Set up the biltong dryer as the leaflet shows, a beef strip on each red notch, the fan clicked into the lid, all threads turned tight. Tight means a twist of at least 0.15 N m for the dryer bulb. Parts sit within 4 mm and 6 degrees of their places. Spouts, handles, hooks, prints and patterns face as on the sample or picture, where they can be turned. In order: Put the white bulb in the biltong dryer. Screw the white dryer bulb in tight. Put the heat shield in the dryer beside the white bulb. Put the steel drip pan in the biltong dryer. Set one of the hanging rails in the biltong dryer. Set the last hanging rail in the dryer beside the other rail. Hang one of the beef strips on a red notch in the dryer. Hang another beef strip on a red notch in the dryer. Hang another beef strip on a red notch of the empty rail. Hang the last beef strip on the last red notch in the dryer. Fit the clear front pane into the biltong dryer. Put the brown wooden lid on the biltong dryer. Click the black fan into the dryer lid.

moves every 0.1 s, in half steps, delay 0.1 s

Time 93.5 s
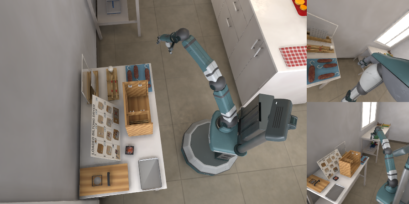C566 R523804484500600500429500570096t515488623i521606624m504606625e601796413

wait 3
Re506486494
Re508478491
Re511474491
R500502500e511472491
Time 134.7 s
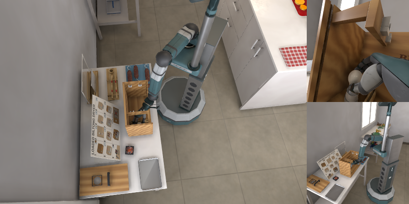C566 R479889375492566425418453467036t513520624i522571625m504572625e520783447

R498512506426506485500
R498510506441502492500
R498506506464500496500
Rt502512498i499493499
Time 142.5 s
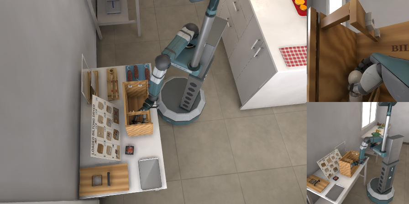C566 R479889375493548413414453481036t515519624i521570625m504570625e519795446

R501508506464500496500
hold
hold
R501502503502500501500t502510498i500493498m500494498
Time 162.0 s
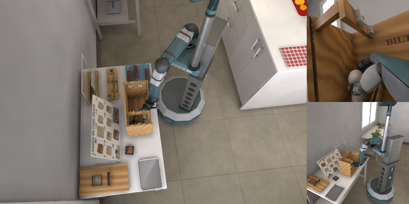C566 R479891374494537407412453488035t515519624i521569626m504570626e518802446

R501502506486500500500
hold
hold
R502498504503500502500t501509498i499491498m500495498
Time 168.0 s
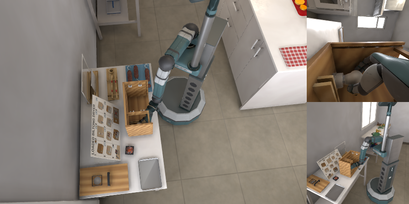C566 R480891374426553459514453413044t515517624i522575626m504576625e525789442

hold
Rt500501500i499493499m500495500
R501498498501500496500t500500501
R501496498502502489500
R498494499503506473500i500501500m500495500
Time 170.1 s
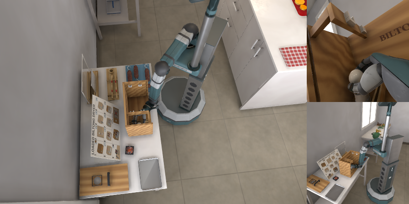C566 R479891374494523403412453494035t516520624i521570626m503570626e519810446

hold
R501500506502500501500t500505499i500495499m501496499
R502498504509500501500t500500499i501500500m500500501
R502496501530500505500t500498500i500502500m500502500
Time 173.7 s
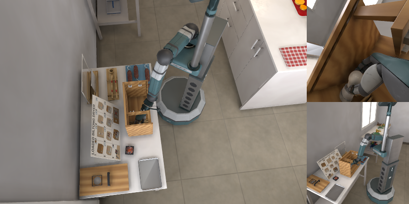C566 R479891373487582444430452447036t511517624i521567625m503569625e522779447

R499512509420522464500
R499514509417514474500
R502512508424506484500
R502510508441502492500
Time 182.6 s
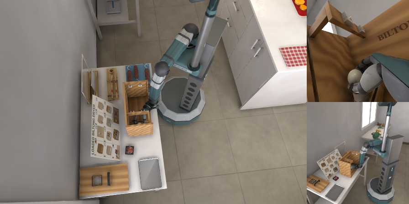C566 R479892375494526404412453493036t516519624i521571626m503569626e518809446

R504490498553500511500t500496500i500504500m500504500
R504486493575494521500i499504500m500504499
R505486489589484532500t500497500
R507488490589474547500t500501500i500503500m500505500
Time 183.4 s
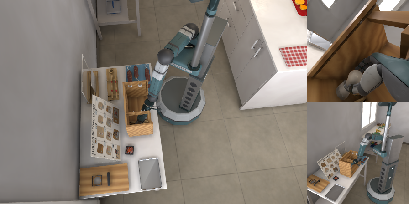C566 R480891374470587461456451425045t516517624i521577626m504577626e523778447

R513508499525462593500
R509510501510472583500
R509508501500484565500
R506506502497492537500
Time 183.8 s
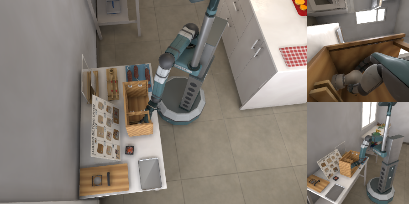C566 R480892374429558460511453412044t516517624i521576625m504577626e525787443

R502502501
R500500500501500503500
hold
hold
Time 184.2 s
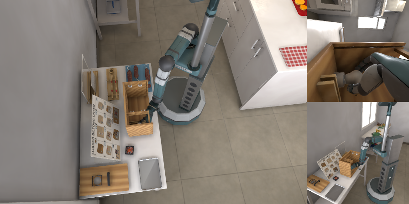C566 R481892374426553459515454413044t516517624i521576625m504577626e525789442

R498498496499500497500t500505500i500496500m500494499
R497496493499502490500
R496494495500506474500t499500500i500496500m500495500
R494492494501510455500i500496500m500496500
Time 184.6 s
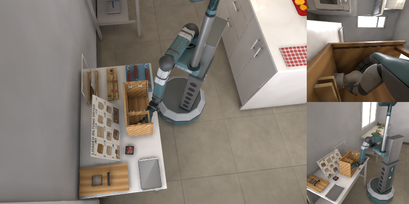C566 R480892373429558460511453413041t515516624i521573625m504572625e525788442

R493492496497518436500t500501500i500496500m500496500
R492492497489528423500t501501500i500496500m500495500
R490492501478534421500i500496500m500495500
R491496503469538424500i500496500m500501500
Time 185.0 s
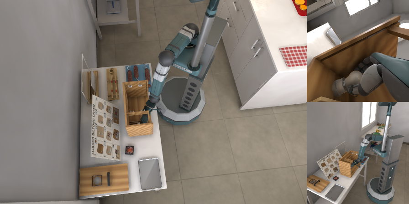C566 R480891373458583464474451417039t514514624i521569625m504568625e524779445

R491498506457540431500t501504500i500501500m500499500
R493502507447538439500t502511499i500497499m500497499
R494506508437534447500t502518498i499492498m500492498
R495508511429528455500t502521496i499488497m500490497
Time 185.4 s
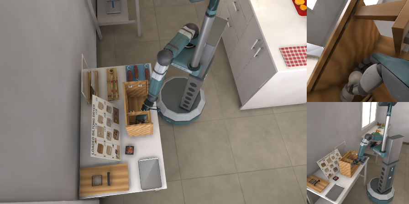C566 R480891373487581443430452447037t514516624i521568625m504569626e522780446

R496512509420522464500
R498514511419514473500t502520496i500488497m501488497
R499514509427506483500m501488496
R500512507442500490500
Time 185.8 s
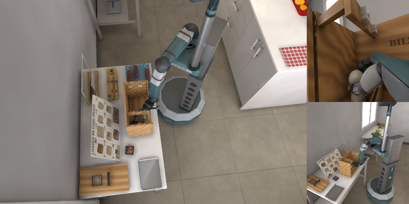C566 R479892373494536407413453487034t515519624i522567625m504568626e519803445

R500506507464500496500i499487496
hold
hold
R503498507503500502500t500513498i499489497m500493498
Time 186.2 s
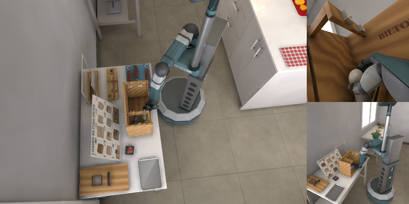C566 R479892373495522403412454494033t515520624i522568626m504567625e519811446

R502498504511500502500t500505499i500496499m500498499
R503494502530500505500t500499500i500501500m500501500
R503490499553500511500t500497500i500503500m500503500
R503486495577494522500t500495500i500505500m500505500
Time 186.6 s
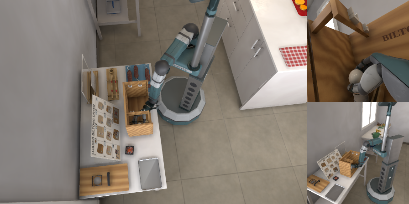C566 R479892373493542409413453485037t516517624i522569626m503569626e519801445

R506484492591484533500t499496500i500509500m501509500
R507488490591474548500t499497500i500506500
R507492490581464558500i499503500m501504500
R508496491569458570500t500503500
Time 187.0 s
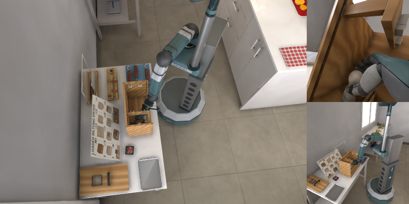C566 R479891373486581444432451446048t515513624i522577626m504577626e521783446

R511498495555454580500t500504500
R512502496540456589500
R511506498523462592500t500503500
R509510501510472583500t500504500
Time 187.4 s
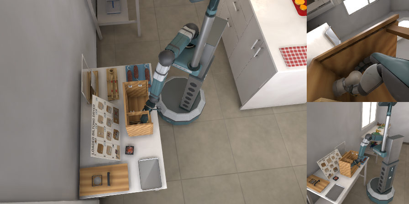C566 R480891373443574464492452413046t515515624i521576626m504577626e524781444

R508508498499482567500
R506504499498492539500
Rt499504500
R499500497
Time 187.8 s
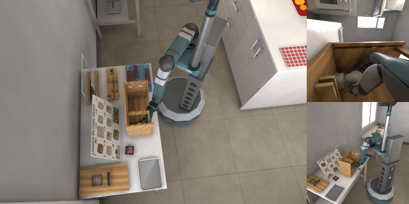C566 R480892373426554459514453413045t515516625i521576626m504575626e525789442

Rm500502500
R499500497500500500500t500502500i500494500m500495500
R499500494501500498500t500501500
R499500494502500494500i500493500m500494500
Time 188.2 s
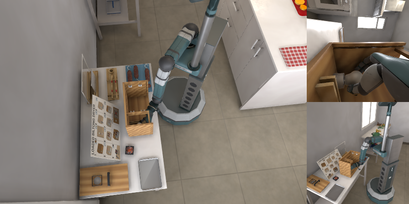C566 R481892373426554459514453413042t514515625i521572626m504572626e525789442

R496498495502504482500i500493500m500494500
R493496496502506468500t501502500i500493500m500494500
R492494497500512452500i500496500m500494500
R491492499498518441500t503511499i500495499m500499499
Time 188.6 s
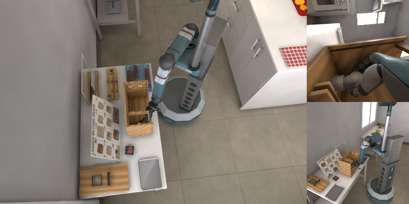C566 R480892372435565462504453412039t513513625i521567626m504566626e525786443

R493494500492522440500t503519497i500492497m500498498
R493496500486526441500t504525495i499487495m501495497
R493496500480528444500
R494494501475528447500t506524496i499485496m500492498
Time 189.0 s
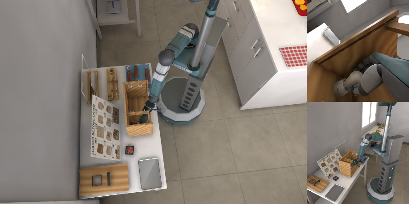C566 R480892373462586465469453418036t511515624i521566626m504567625e524779445

R496496502474526456500t508523496m500492498
R496498502478520468500
R499498502485512483500
hold
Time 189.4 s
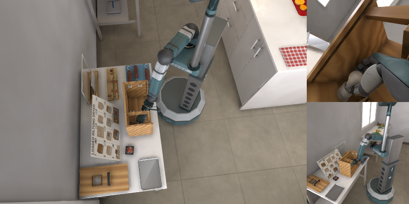C566 R479891373480587456443453433036t510515624i521566626m504567625e522778447

hold
Rt507518498i499489497m500494499
Rt502506500i500496499m500498500
Rt500499500i500501500m500501500
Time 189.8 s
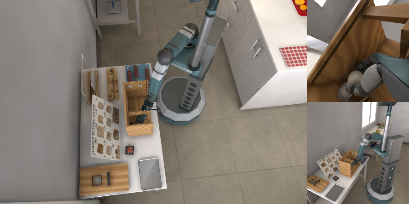C566 R479891373481587455442453434037t510515624i521566626m503567626e522778447

Rt500497500i500503500m500503500
Rt500495500i500505500m500505500
R501500498500500500500t503492500i500516499m500514500
Rt504496500i500512499m501511500
Rt504502500
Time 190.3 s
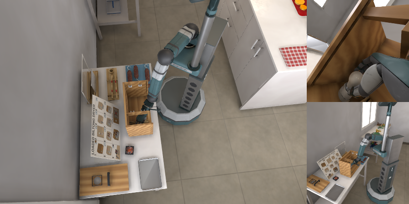C566 R480891373481587454442453434048t511510624i521573626m503573626e522778446

Rt502505500i500501500
Rt501505500
Rt501503500
hold
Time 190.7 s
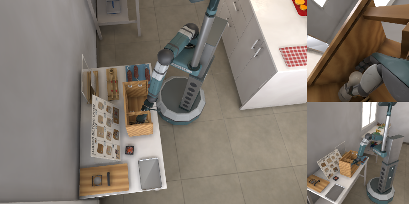C566 R480891373481587455442453434053t515513624i521580626m504581626e522778446

hold
R502498508502500501500t501502500i500498500m500499500
R501498513506498506500t501509499i500494499m500497499
R502498508512490518500t501516498i500490499m500494499
R504500501522480532500t501520497i500487498m500492499
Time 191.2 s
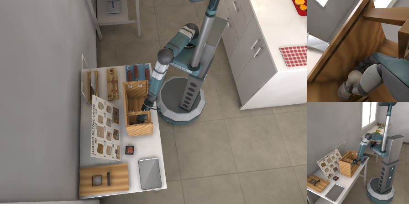C566 R480891374479588457445453432045t515517624i521577625m504579625e522777447

R507500497527472549500t499500500i500500501m499500500
R508502498528466564500t499496501i500504501m500501501
R508506498521466574500t498495501
R510508499511472577500
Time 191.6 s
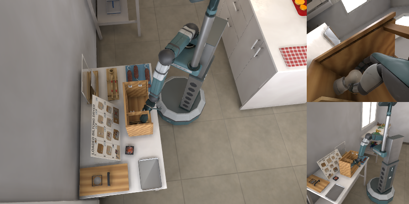C566 R480891374448578465486452413044t515518625i521576626m504577625e524779445

R509508501504480567500t499499500
R506506502499488552500t500501500
R503504502497494529500
R502502501498498511500
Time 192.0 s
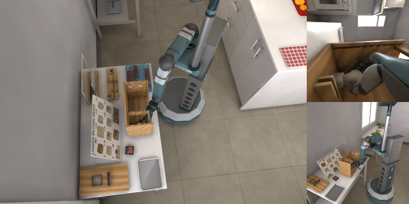C566 R480892374427555460513453413045t515517625i521577626m504576626e525787443

hold
R500498500
hold
hold
R500500500501500498500t500506500i500494500m500494500
